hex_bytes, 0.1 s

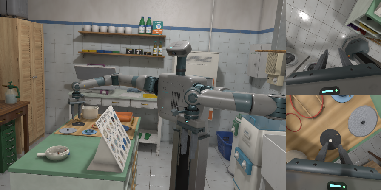R -519 574 1936, 0 100 -1, -77 0 -64, 44. L 222 439 1010, 0 100 0, -52 0 85, 44. Base. Camera 640, 1 18 98, 100 -5 0

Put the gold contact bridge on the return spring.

7197578217FE8017CBA8C800800800800800800A74800800800
